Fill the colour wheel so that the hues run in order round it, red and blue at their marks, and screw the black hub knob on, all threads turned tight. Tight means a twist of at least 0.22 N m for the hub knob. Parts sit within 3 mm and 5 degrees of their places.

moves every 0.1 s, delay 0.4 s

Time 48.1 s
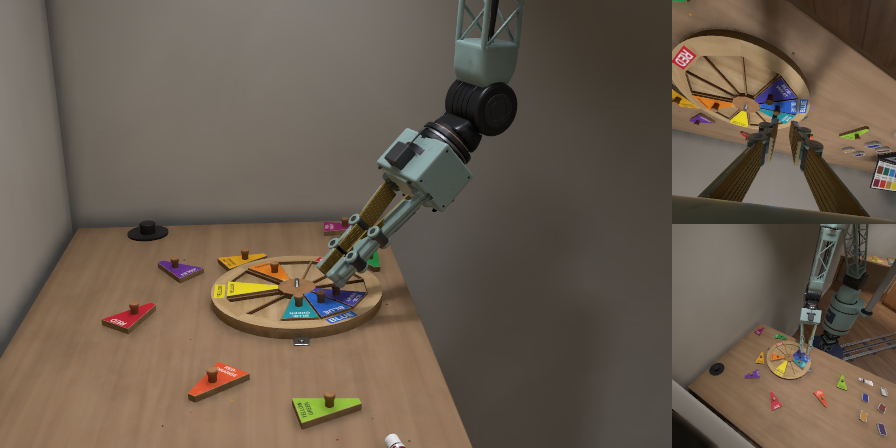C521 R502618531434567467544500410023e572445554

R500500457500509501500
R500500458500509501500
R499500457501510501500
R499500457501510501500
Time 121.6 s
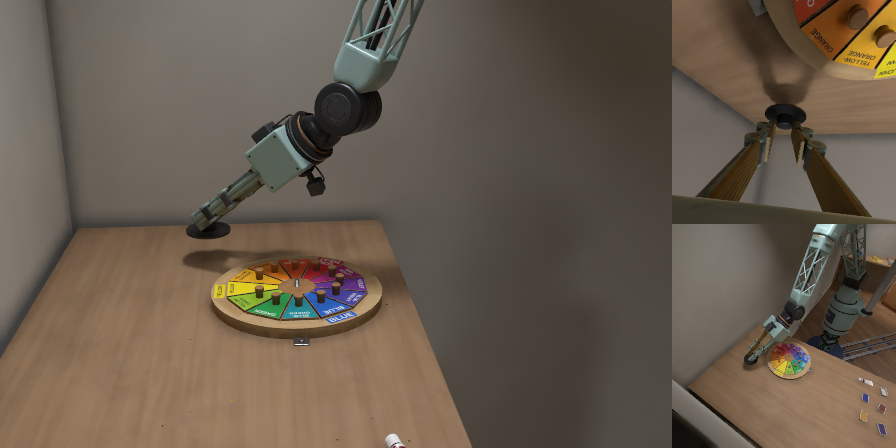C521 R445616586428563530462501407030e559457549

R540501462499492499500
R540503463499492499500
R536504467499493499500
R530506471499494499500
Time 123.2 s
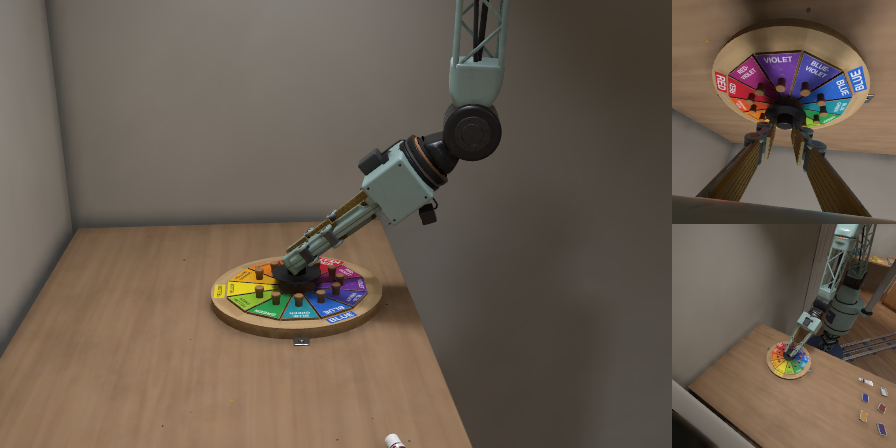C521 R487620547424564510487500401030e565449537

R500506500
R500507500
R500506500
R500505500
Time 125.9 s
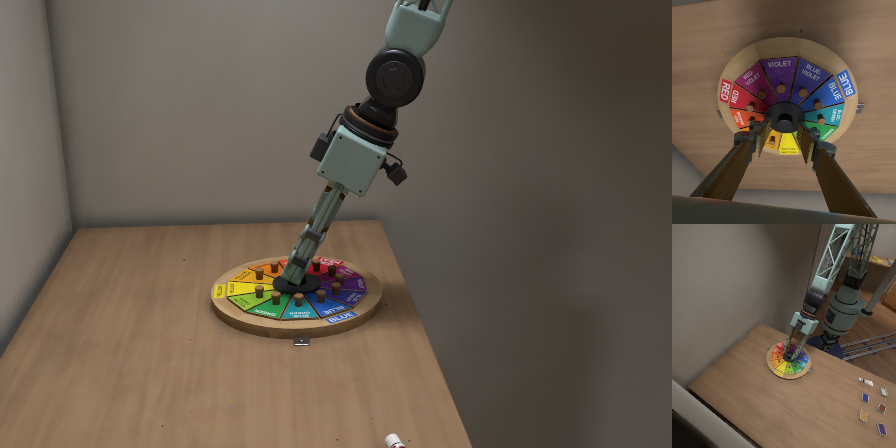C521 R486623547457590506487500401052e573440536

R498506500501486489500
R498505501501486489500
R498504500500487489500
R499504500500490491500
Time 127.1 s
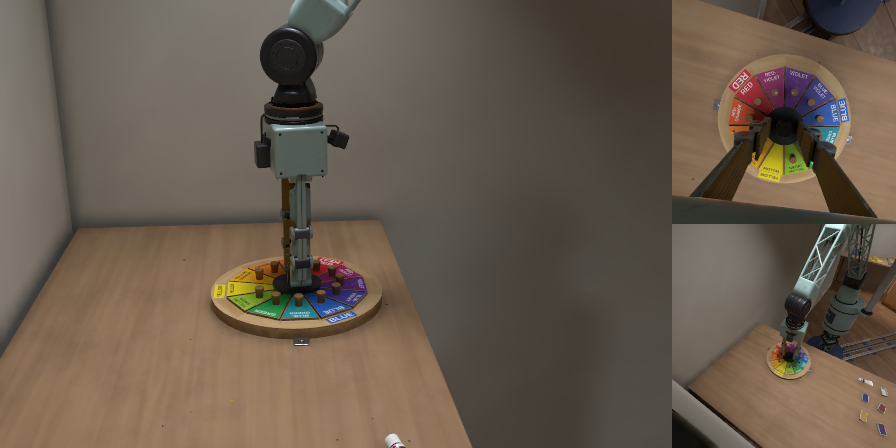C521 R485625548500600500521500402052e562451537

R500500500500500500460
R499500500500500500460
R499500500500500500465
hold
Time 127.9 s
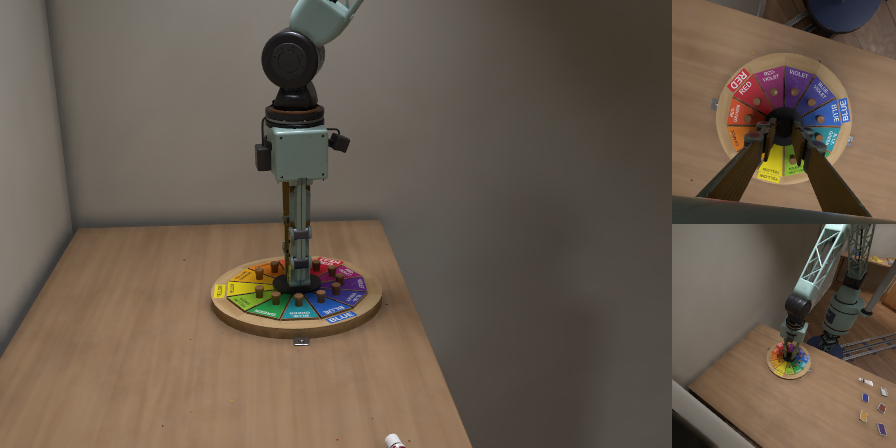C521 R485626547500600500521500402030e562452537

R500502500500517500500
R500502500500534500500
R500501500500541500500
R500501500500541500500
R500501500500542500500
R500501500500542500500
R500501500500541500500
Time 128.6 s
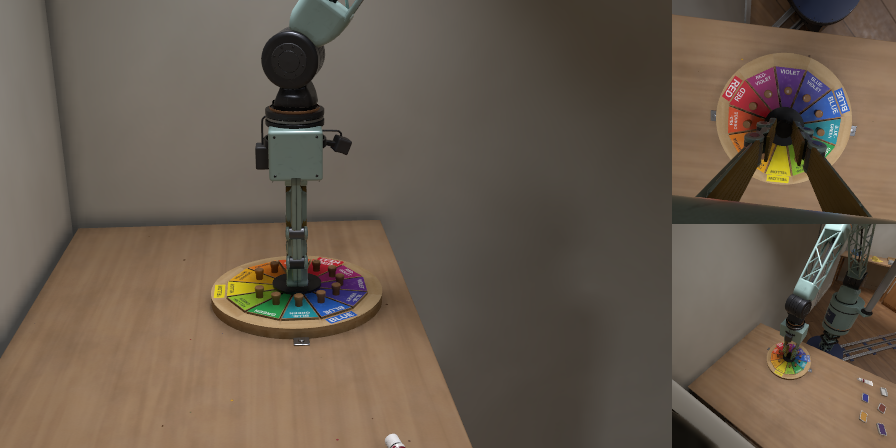C521 R485626547500600500498500400030e562452537

R500501500500541500500
R500501500500541500500
R500501500500541500500
R500501500500541500500
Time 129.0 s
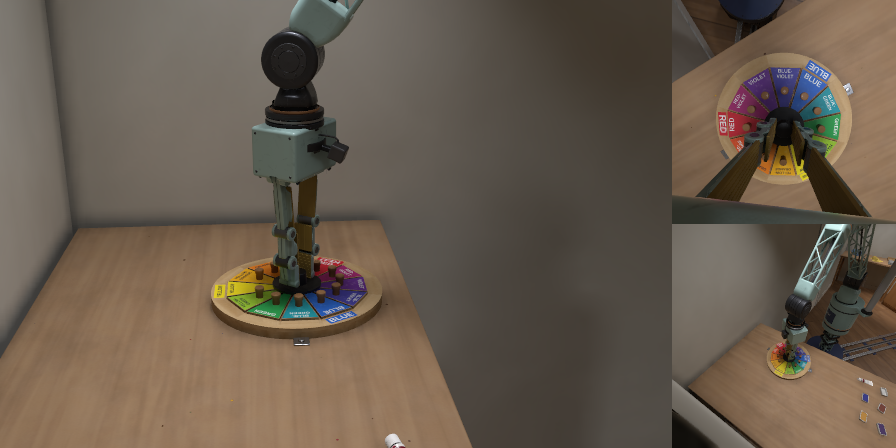C521 R485626547500600500441500419030e562452537

R500501500500542500500
R500501500500542500500
R500501500500541500500
R500501500500541500500
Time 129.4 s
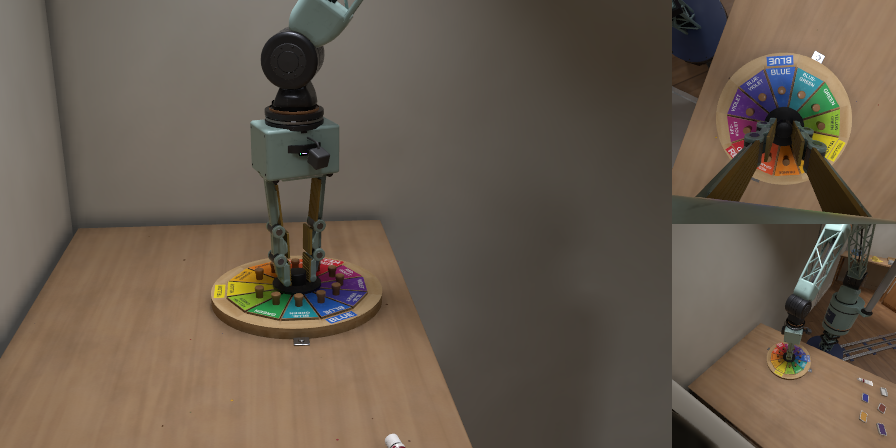C521 R485626547500600500405500467030e561452537

R500501500500541500500
R500501500500541501500
R500501500500541501500
R500501500500541500500
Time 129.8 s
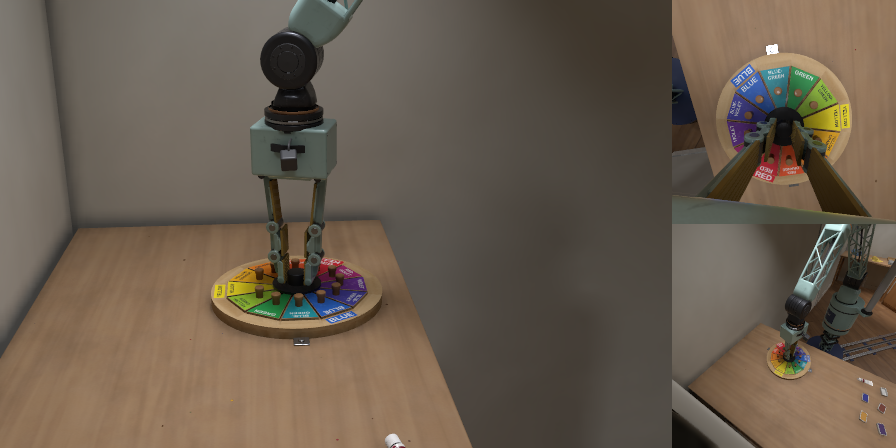C521 R485626547500600500404500528030e561452537

R500501500500540500500
R501501500500536500500
R501501500500529500500
R501501500500517500500
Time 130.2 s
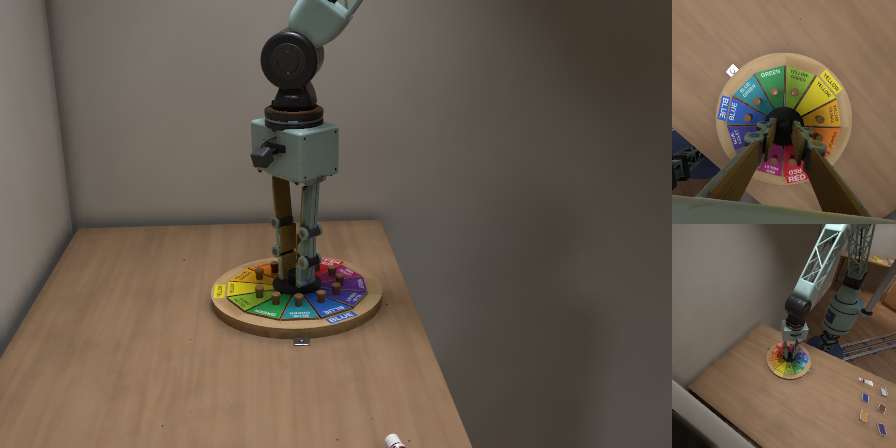C521 R485626547500600500437500578030e561452537

hold
hold
hold
R501501500500499500512
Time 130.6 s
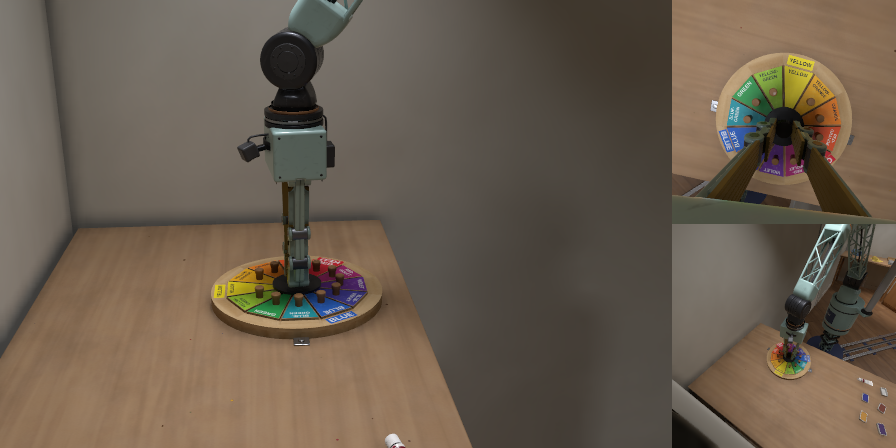C521 R485626547500600500481500598030e561452537

hold
hold
hold
R499499500500491500500
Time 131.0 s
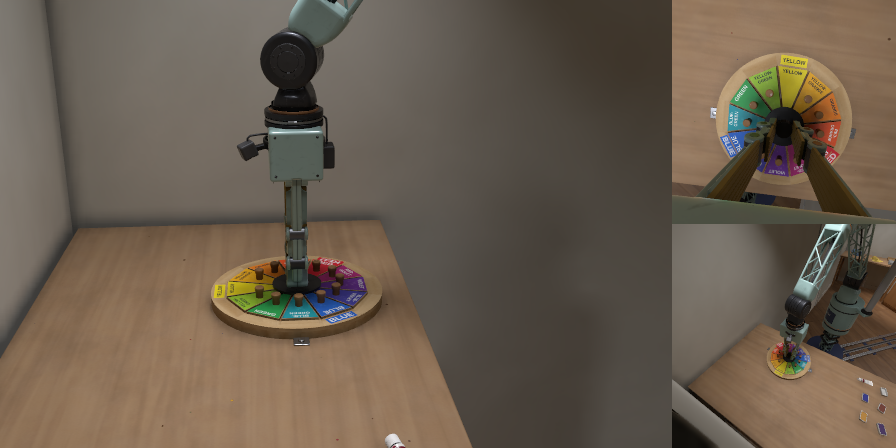C521 R485626547500600500491500600030e561452537

R499500500500475500500
R500500500500462500500
R500500500500458500500
R500500500500458500500
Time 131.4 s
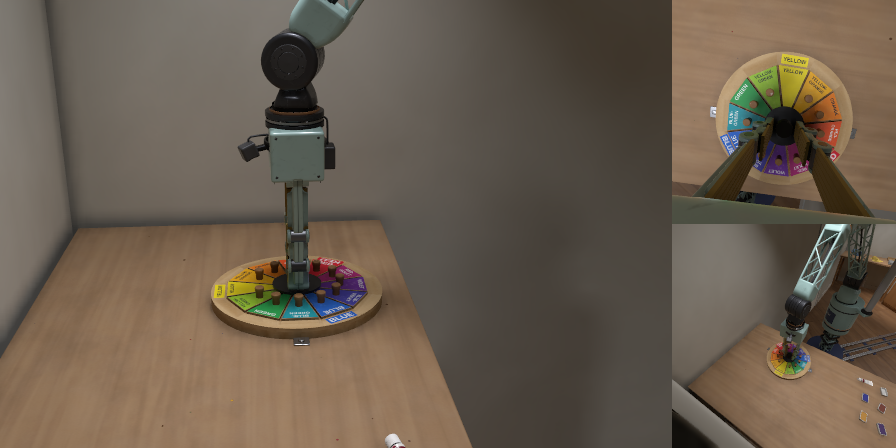C521 R485626547500600500489500599042e561452537

R500500500500458500500
R500500500500459500500
R500500500500459500500
R500500500500458500500
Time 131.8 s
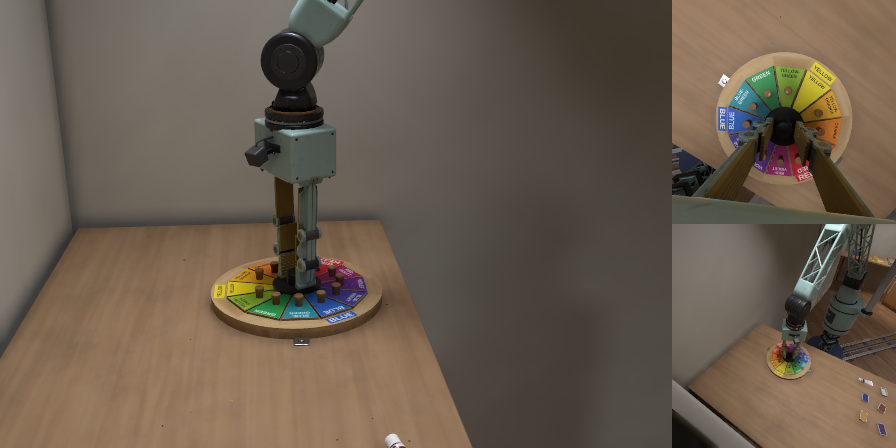C521 R485626547500600500440500580042e561452537

R500500500500458500500
R500500500500459500500
R500500500500459500500
R500500500500459500500
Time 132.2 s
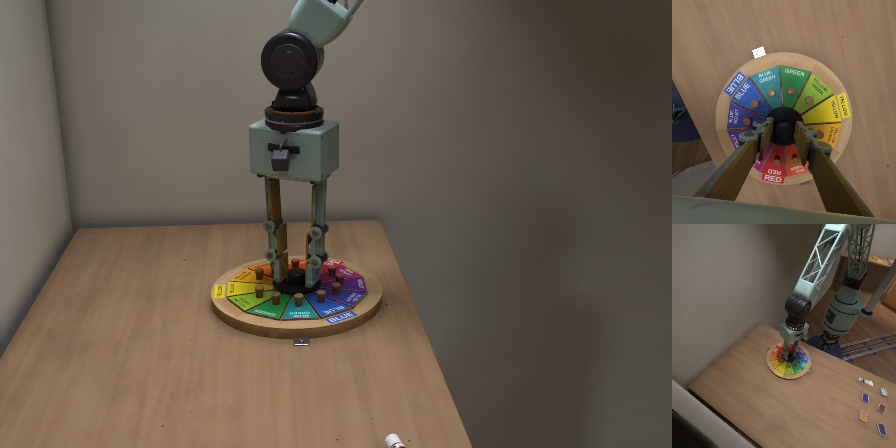C521 R485626547500600500405500530042e561452537

R500500500500459500500
R500500500500459500500
R500500500500458500500
R500500500500458500500
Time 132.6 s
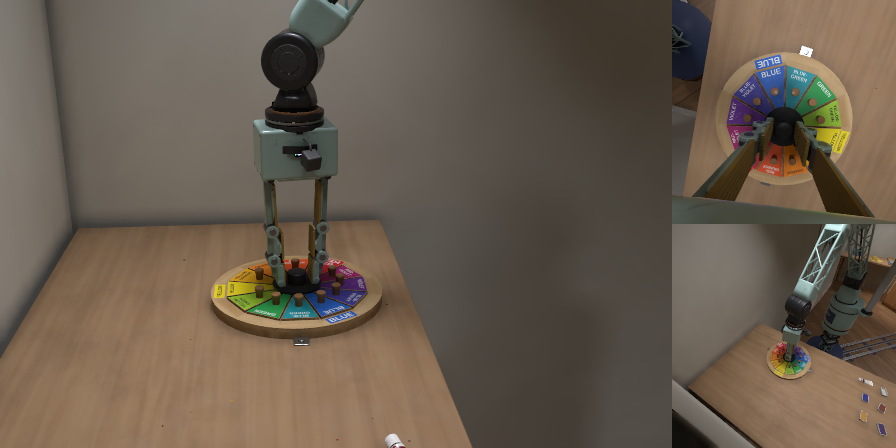C521 R485626547500600500405500470042e561452537

R500500500500459500500
R500500500500459500500
R500500500500459500500
R500500500500458500500
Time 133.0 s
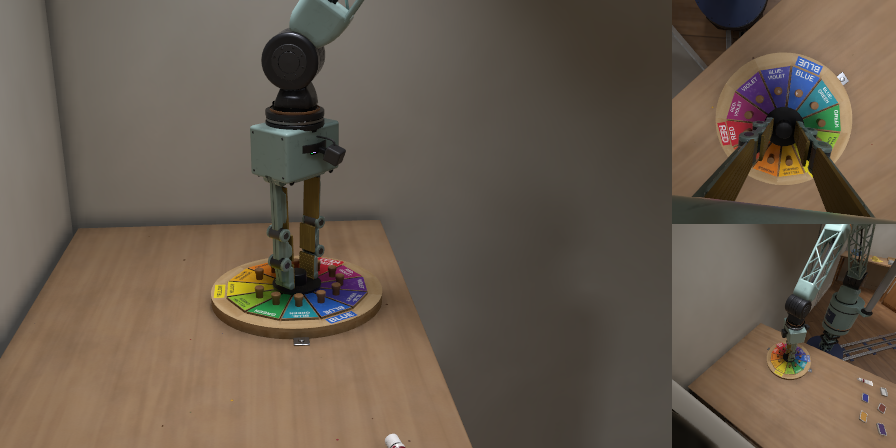C521 R485626547500600500434500425042e561452537

R500500500500458500500
R500500500500459500500
R500500500500459500500
R500500500501459500500
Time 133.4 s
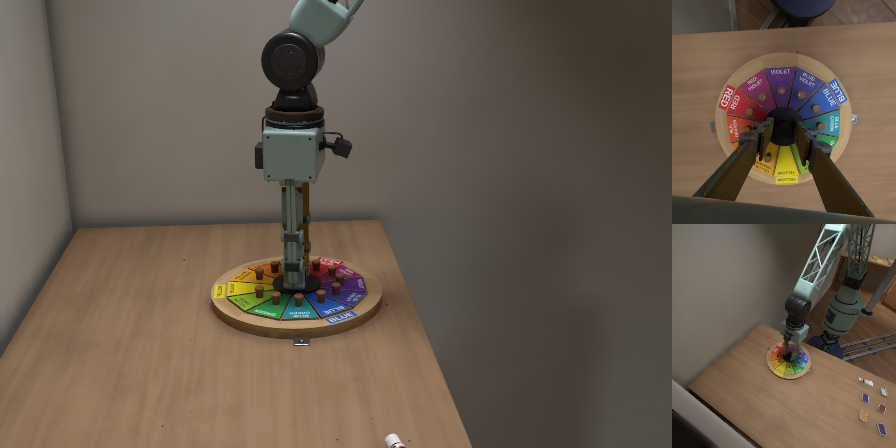C521 R485626547500600500497500400042e561452538

R500500500501459500500
R500500500500459500500
R500500500500458500500
R500500500500458500500
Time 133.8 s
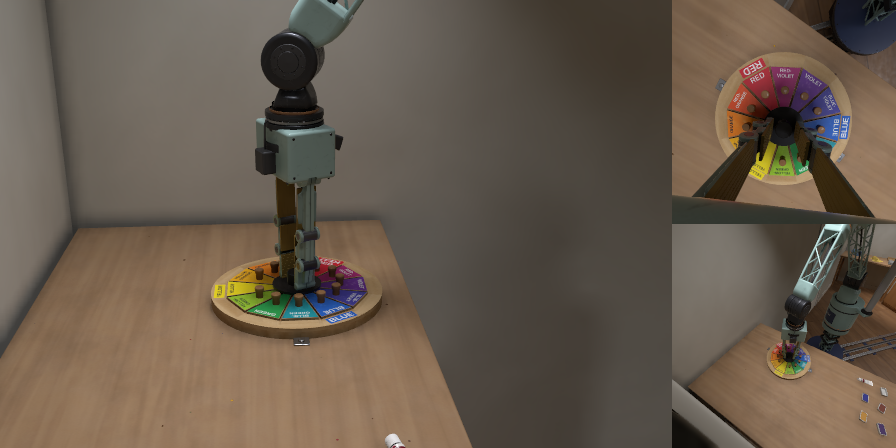C521 R485626547500600500555500417042e561452538

R500500500500459500500
R500500500500459500500
R500500500500459500500
R500500500500459500500
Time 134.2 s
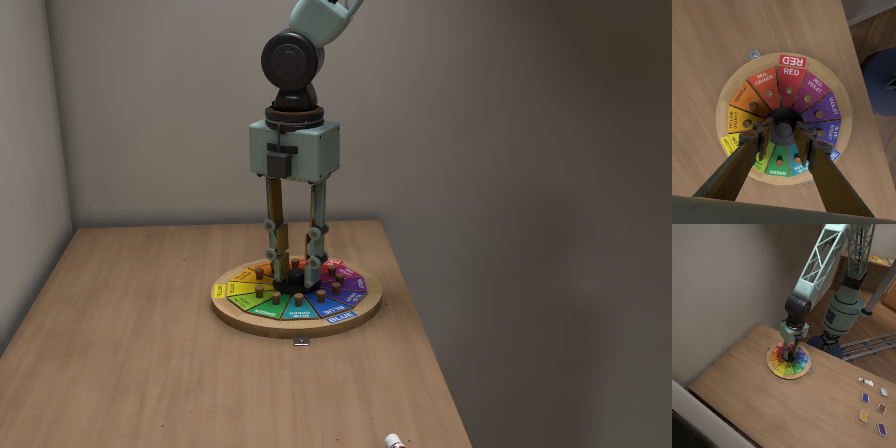C521 R485626547500600500590500456042e561452537

R500500500500459500500
R500500500500458500500
R500500500500462500500
R500500500500469500500
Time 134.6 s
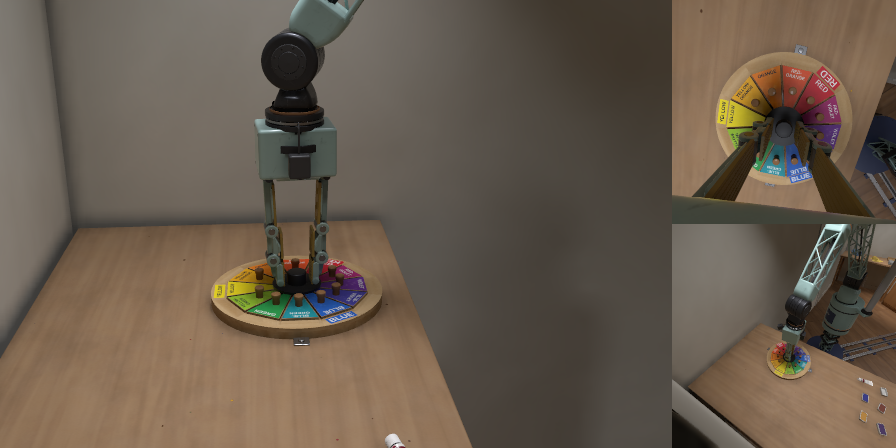C521 R485626547500600500597500524042e561452537

R500500500500478500500
R500500500500487500500
R500500500500494500500
hold
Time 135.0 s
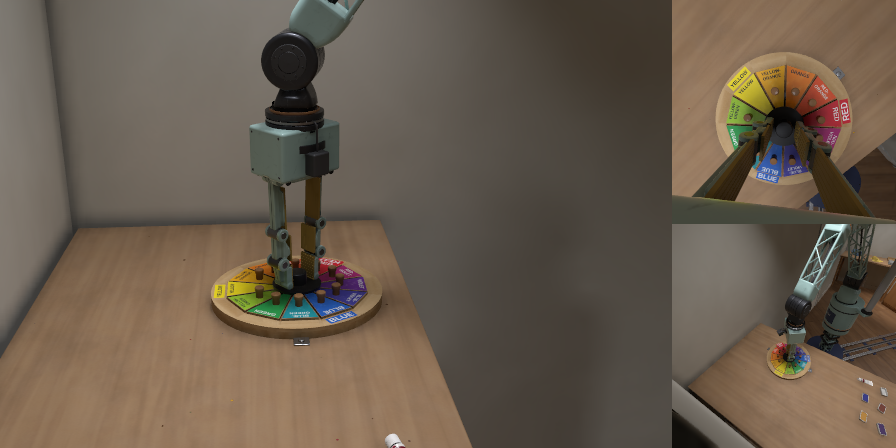C521 R485626547500600500572500569042e561452537

hold
R500500500500501500460
R500500500500500500460
R500500500500500500460
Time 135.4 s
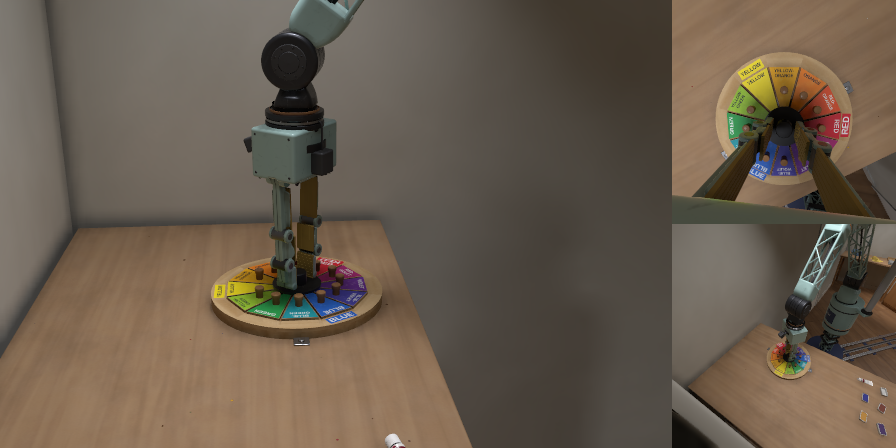C521 R485626547500600500555500584042e561452537

hold
R500500500500502500500
R500500500500515500500
R500500500500531500500
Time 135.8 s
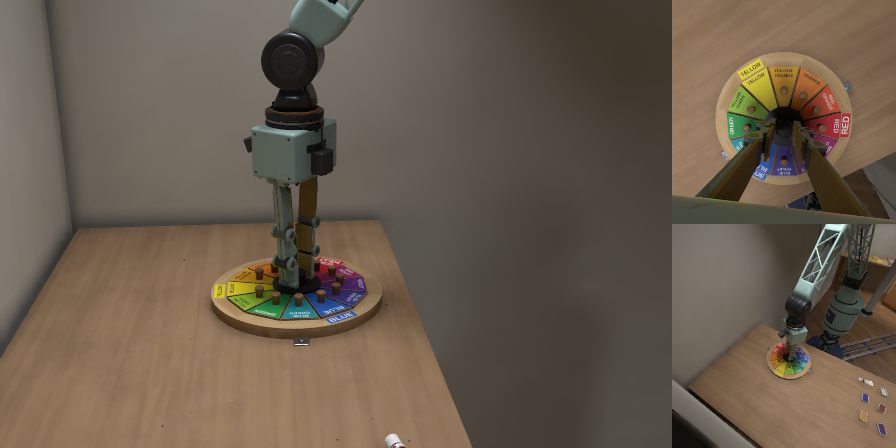C521 R485626547500600500555500584031e561452537

R500500500500540500500
R500500500500542500500
R500500500500542500500
R500500500500541500500
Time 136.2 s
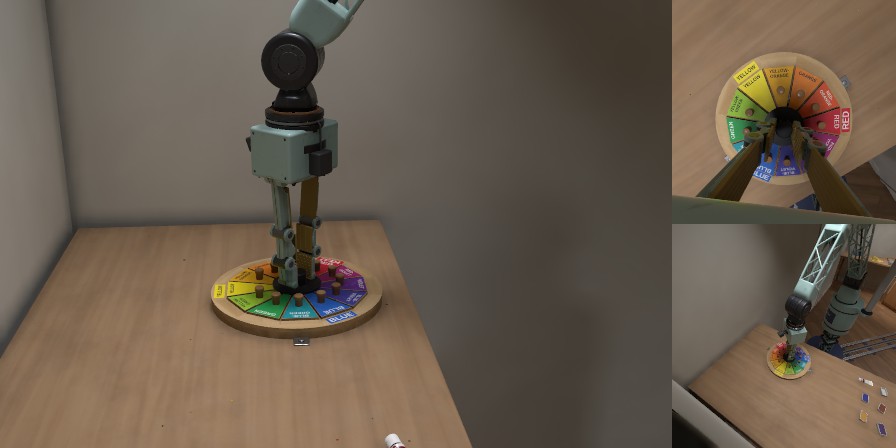C521 R485626547500600500567500575030e561452537

R500500500500541500500
R500500500500541500500
R500500500500542500500
R500500500500542500500
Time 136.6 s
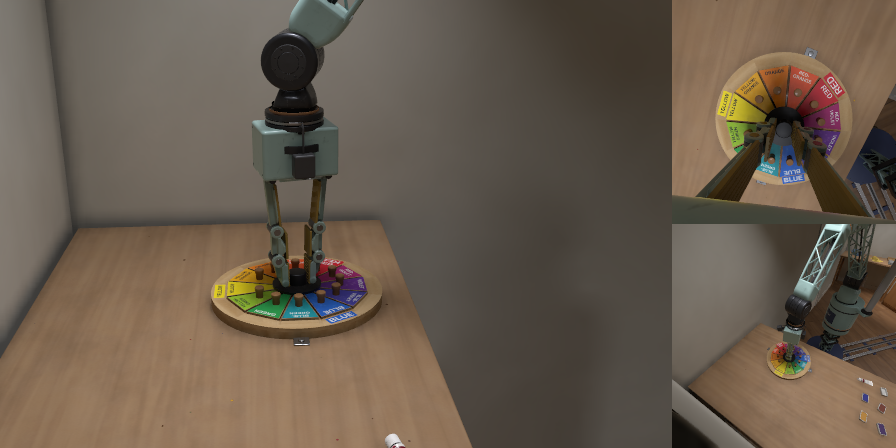C521 R485626547500600500598500522030e561452537

R500500500500541500500
R500499500500541500500
R500499500500542501500
R500499500500542501500
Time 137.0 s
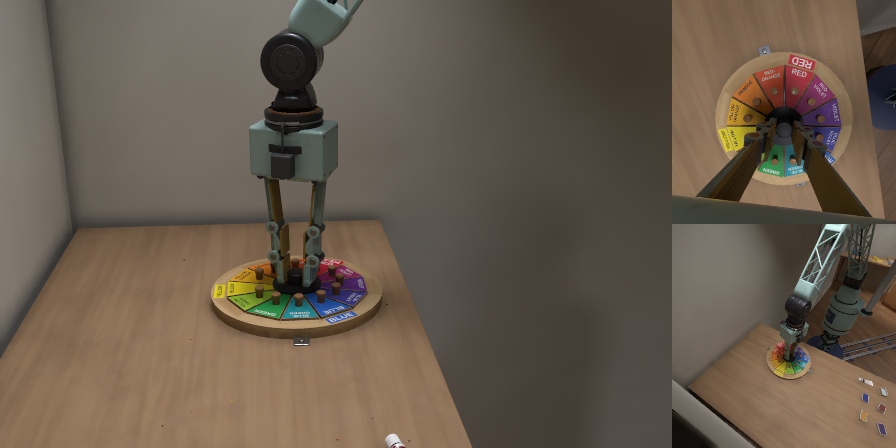C521 R485626547500600500592500462030e561452537

R500499500500541500500
R500499500500541500500
R501499500500542500500
R501499500500542500500
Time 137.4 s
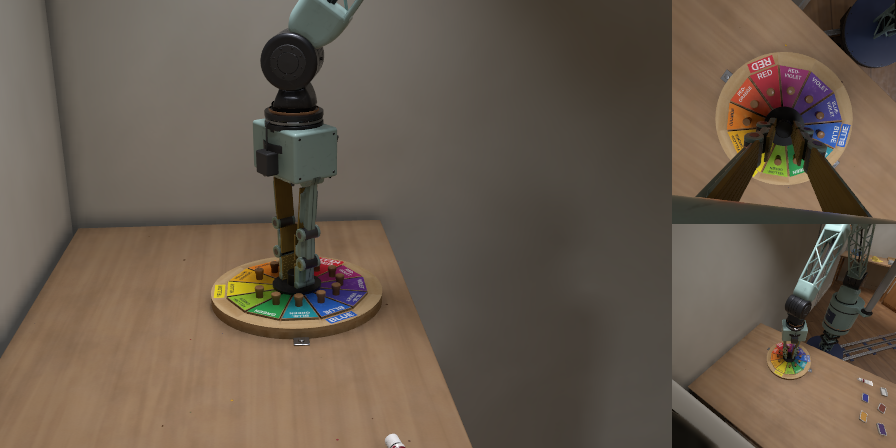C521 R485626547500600500553500415030e561452537

R501499500500541500500
R501499500500541500500
R501499500500542500500
R500499500500542500500
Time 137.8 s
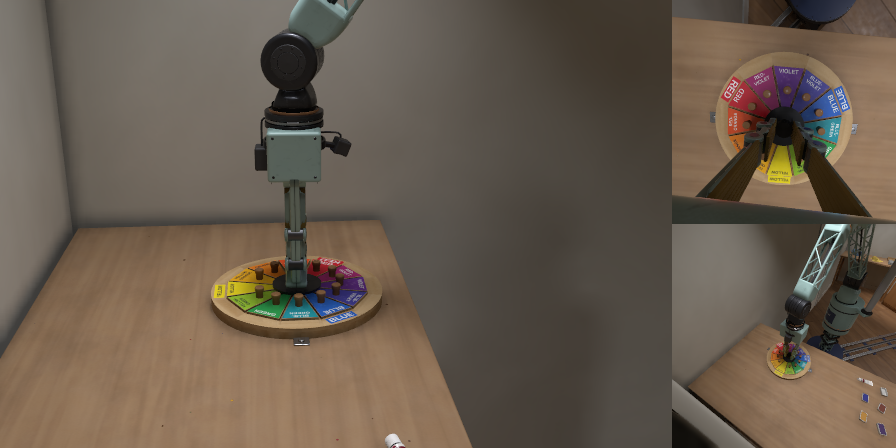C521 R485626547500600500495500400030e561452537

R500499499500541500500
R500499499500541500500
R500499499500541500500
R500499500500542500500
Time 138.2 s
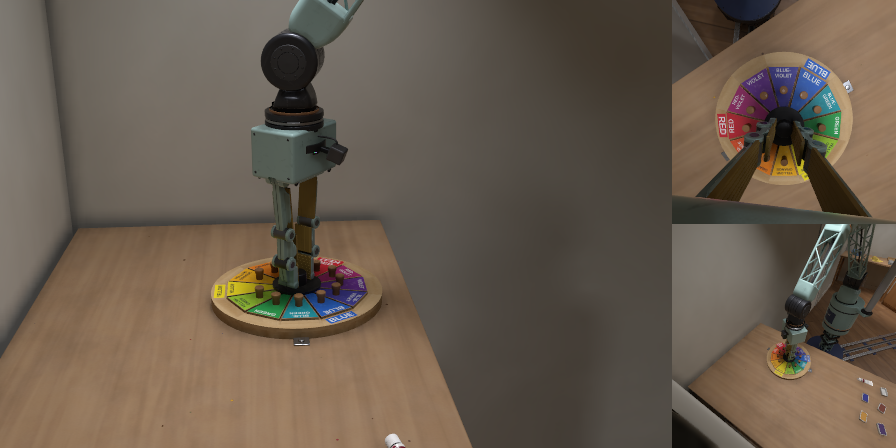C521 R485626547500600500438500421030e561452537

R500499500500542500500
R500499499500542500500
R500499499500541500500
R500499499500541500500
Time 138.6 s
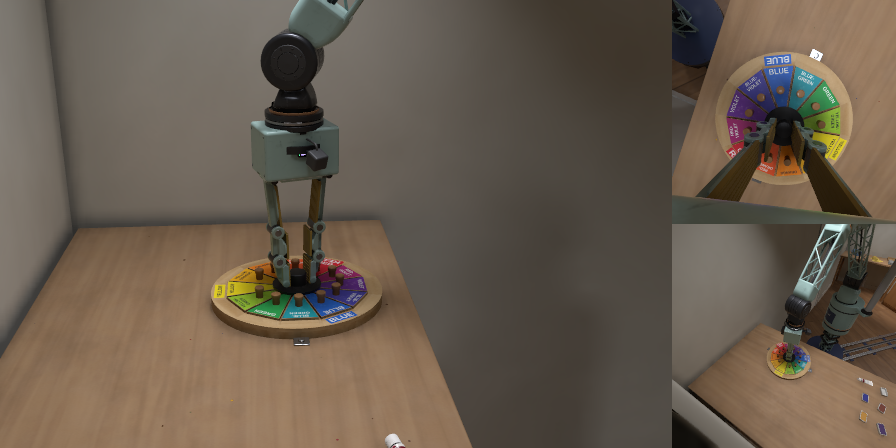C521 R485626547500600500404500471030e561452537

R500499499500541500500
R500499499500541500500
R500499499500541501500
R500499499500542501500
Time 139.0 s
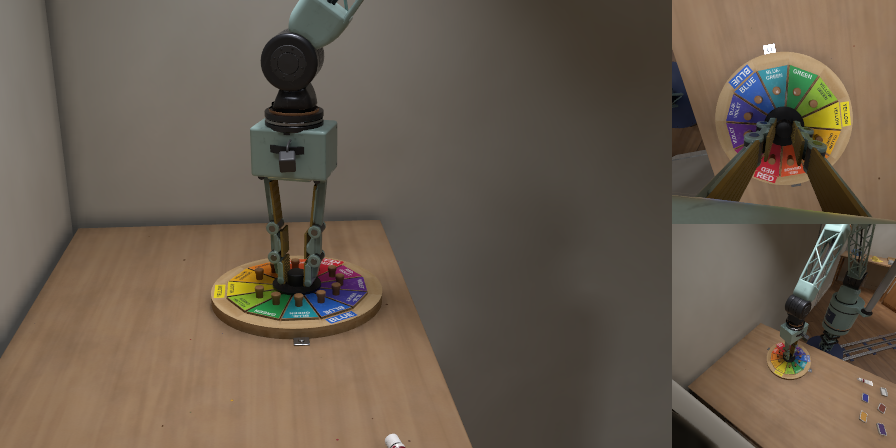C521 R485626547500600500403500524030e561452537

R500499500500542501500
R500499500500537501500
R500499499500531501500
R500499499500519500500
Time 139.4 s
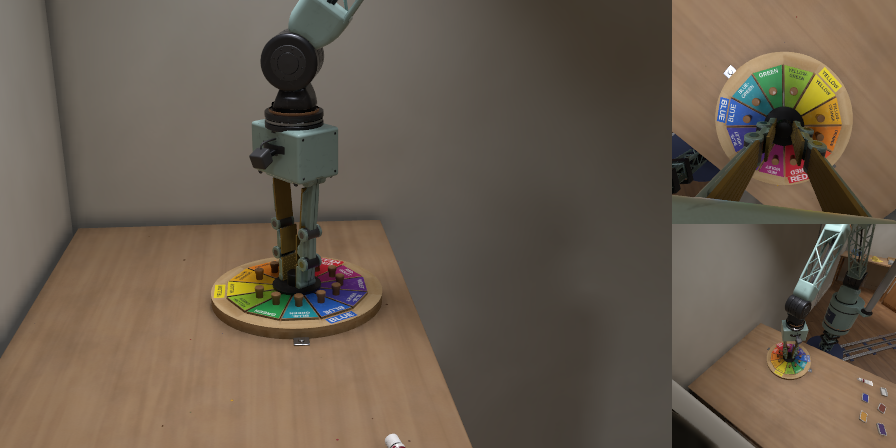C521 R485626547500600500440500580030e561452537

R500499499500508500500
hold
hold
R500499500500499500511
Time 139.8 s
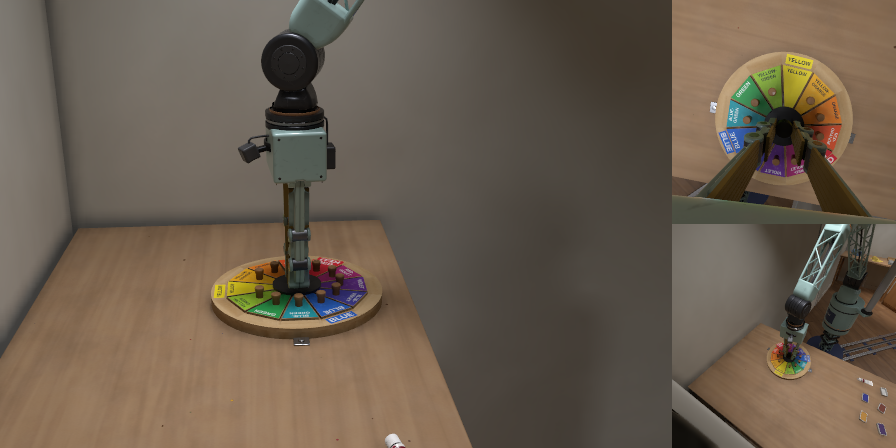C521 R485627547500600500487500599030e561452537

hold
hold
hold
R500500500500499500500
R500500500500486500500
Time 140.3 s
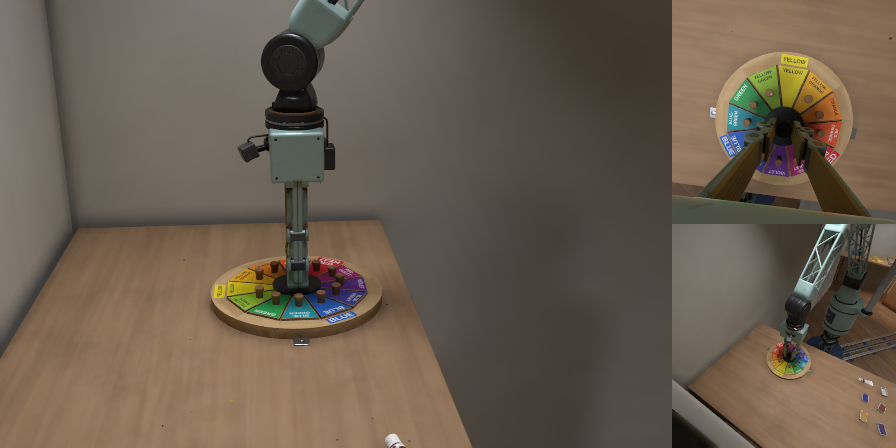C521 R485627547500600500490500600030e561452537

R500500500500470500500
R500500500500460500500
R500500500500458500500
R500500500500459500500
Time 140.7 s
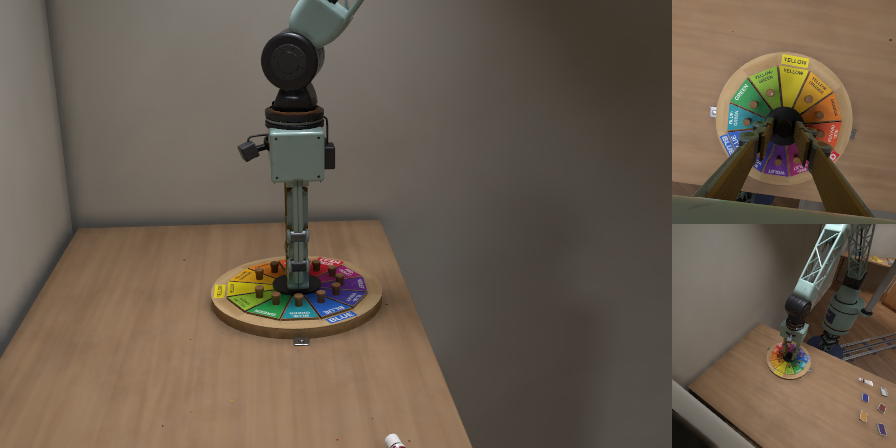C521 R485626547500600500489500599042e561452537

R500500500500459500500
R500500500500459500500
R500500500500458500500
R500500500500458500500
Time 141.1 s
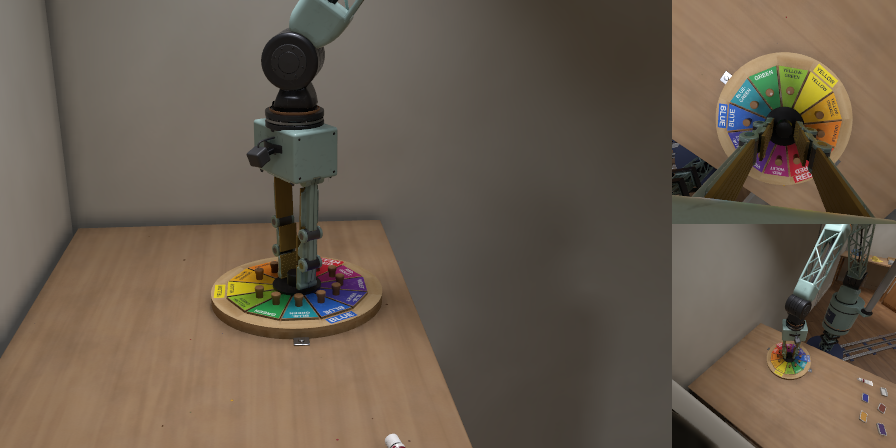C521 R485626547500600500436500576042e561452537

R500500500500458500500
R500500500500459500500
R500500500500459500500
R500500500500459500500
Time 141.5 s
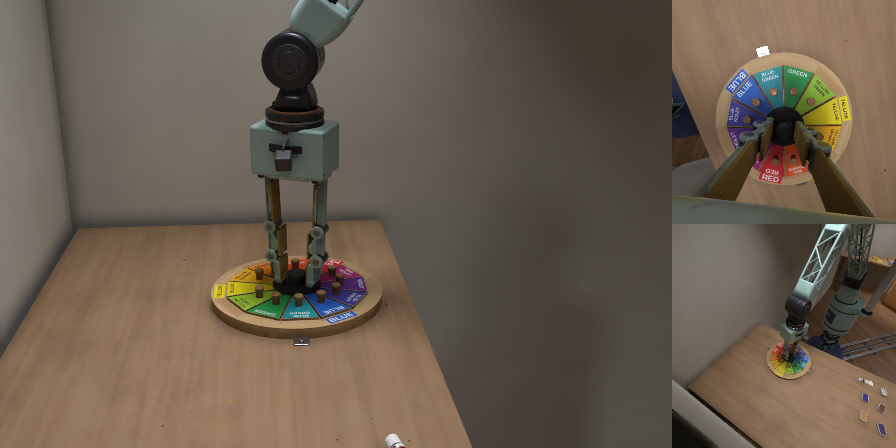C521 R485626547500600500403500525042e561452537

R500500500500459500500
R500500500500458500500
R500500500500458500500
R500500500500458500500
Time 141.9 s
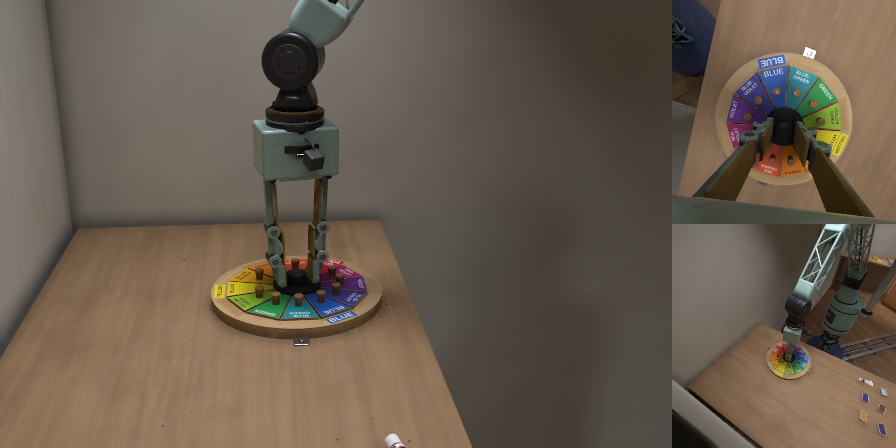C521 R485626547500600500406500465042e561452537

R500500500500459500500
R500500500501459500500
R500500500501459500500
R500500500500458500500
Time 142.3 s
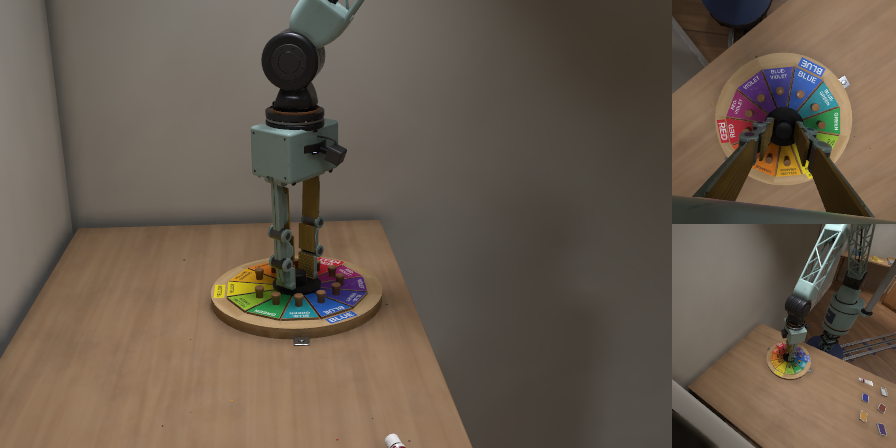C521 R485626547500600500444500417042e561452538

R500500500500459500500
R500500500500459500500
R500500500500459500500
R499500501500458500500
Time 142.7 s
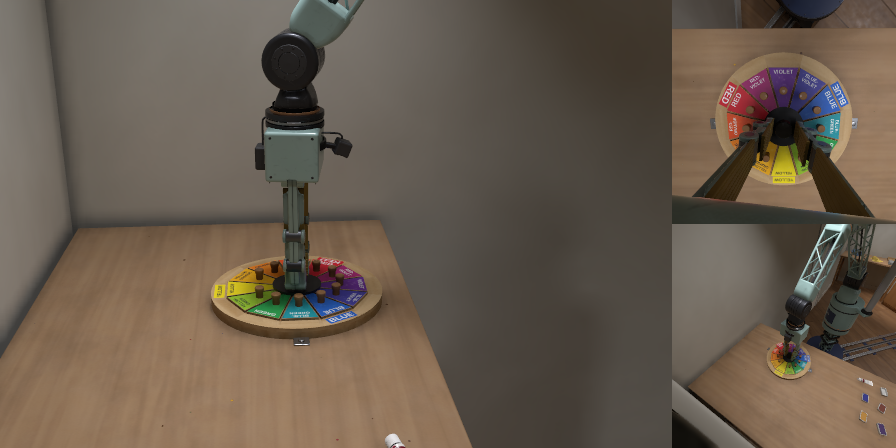C521 R485626547500600500502500400042e561452537

R500500500500459500500
R500500500500459500500
R500500500500458500500
R500500500500458500500
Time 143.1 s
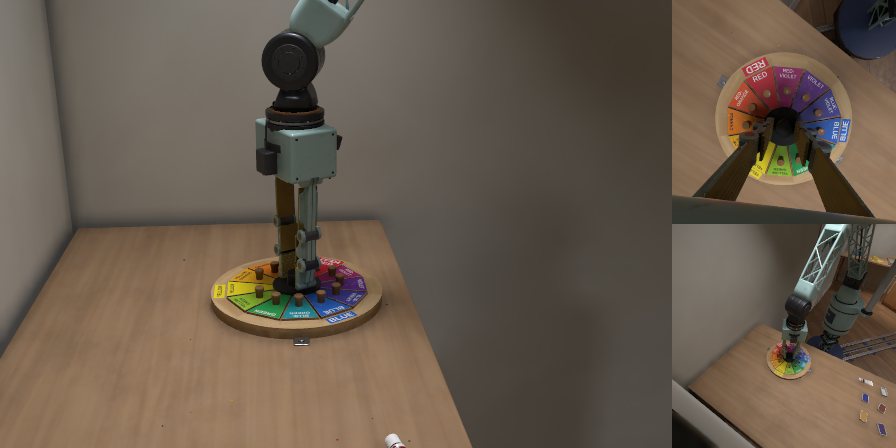C521 R485626547500600500559500419042e561452537

R500500500500458500500
R500499500500459500500
R500500500500459500500
R500500500500459500500
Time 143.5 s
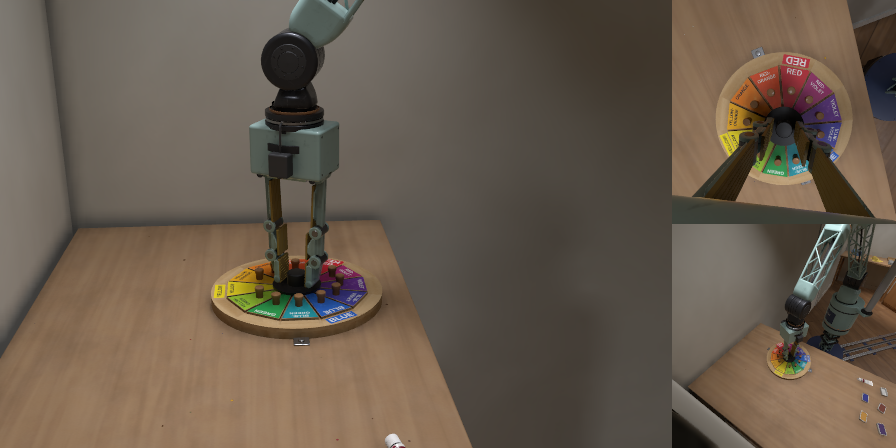C521 R485626547500600500595500468042e561452538

R500500500500459500500
R500500500500459500500
R500500500500463500500
R500500500500471500500
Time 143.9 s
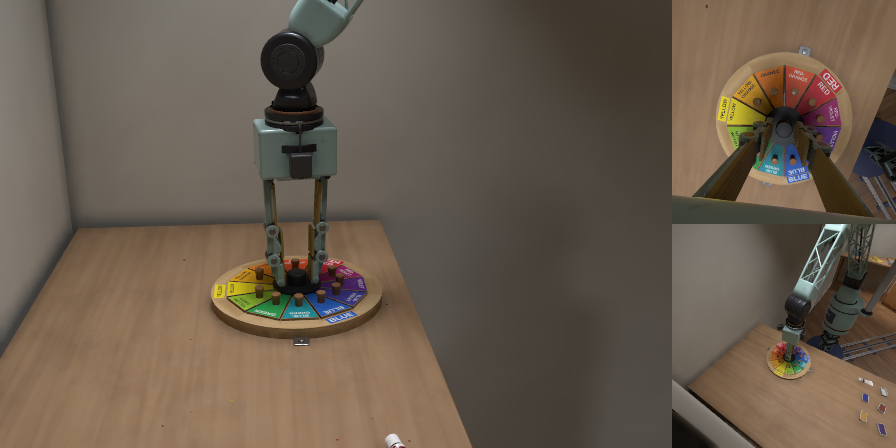C521 R485626547500600500596500529042e561452538

R500500500500481500500
R500500500500490500500
R500500500500496500500
hold
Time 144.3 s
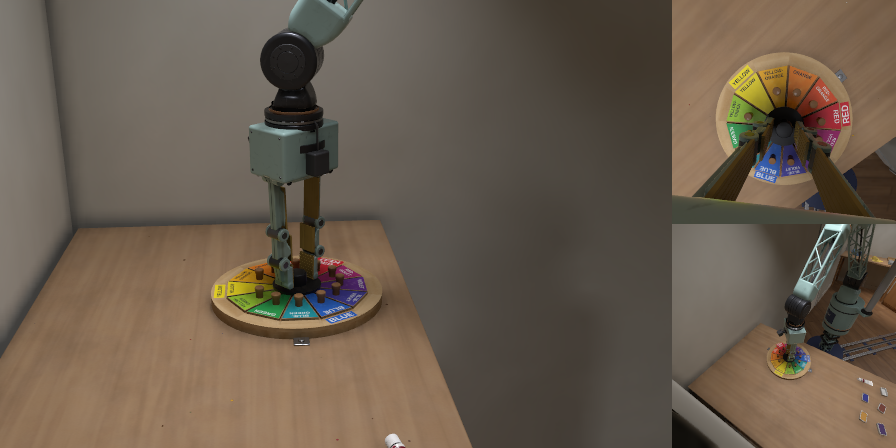C521 R485626547500600500566500576042e561452537

hold
R500500500500500500460
R500500500500500500460
R500500500500500500460
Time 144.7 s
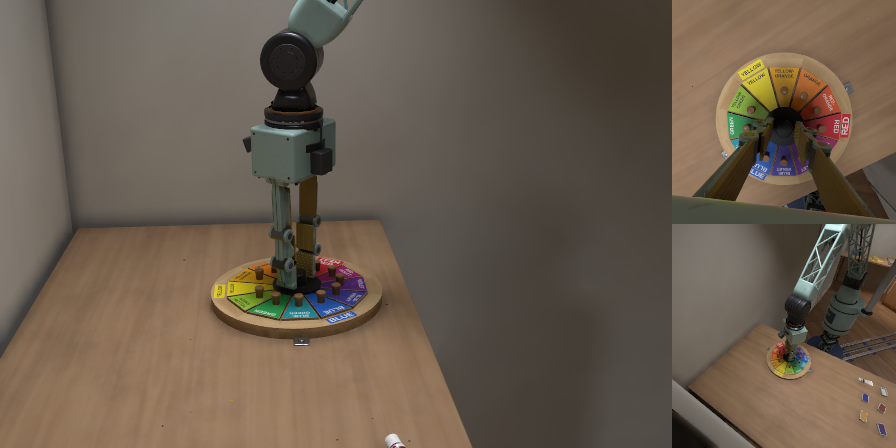C521 R485626547500600500554500584042e561452537

R500500500500500500467
hold
hold
R500500500500506500500
R500500500500521500500
